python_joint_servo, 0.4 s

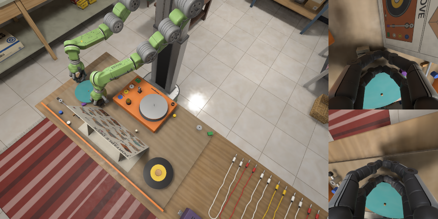R joints 6 8 36 50 154 97 -25, 616 -239 43, 24 4 -97, -96 19 -23, 0, tips 19 -8 146, 18 5 146, -18 7 146, -18 -6 146. L joints -18 36 11 42 157 89 -18, 656 -7 43, 21 -12 -97, 96 -15 23, 0, tips 18 5 146, 18 -8 146, -18 -7 146, -18 6 146. Torso joints 834. Base. Camera 876 588 1114, -39 -20 -90, -61 78 10
right.servo_j([0.109, 0.147, 0.633, 0.873, 2.695, 1.698, -0.442])
right.gripper.move(0.000)
right.move_thumb(0.019, -0.008, 0.146)
right.move_index(0.018, 0.005, 0.146)
right.move_middle(-0.018, 0.007, 0.146)
right.move_ring(-0.018, -0.006, 0.146)
left.servo_j([-0.320, 0.623, 0.185, 0.733, 2.741, 1.547, -0.307])
left.gripper.move(0.000)
left.move_thumb(0.018, 0.005, 0.146)
left.move_index(0.018, -0.008, 0.146)
left.move_middle(-0.018, -0.007, 0.146)
left.move_ring(-0.018, 0.006, 0.146)
torso.move(0.834)
base.move(0.000, 0.000, 0.000)

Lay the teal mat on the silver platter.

right.servo_j([0.094, 0.148, 0.631, 0.874, 2.692, 1.696, -0.427])
right.move_thumb(0.019, -0.005, 0.145)
right.move_index(0.018, 0.001, 0.145)
right.move_middle(-0.018, 0.003, 0.144)
right.move_ring(-0.018, -0.002, 0.144)
left.servo_j([-0.334, 0.633, 0.177, 0.725, 2.741, 1.537, -0.290])
left.move_thumb(0.018, 0.002, 0.144)
left.move_index(0.018, -0.005, 0.145)
left.move_middle(-0.018, -0.004, 0.144)
left.move_ring(-0.018, 0.001, 0.144)
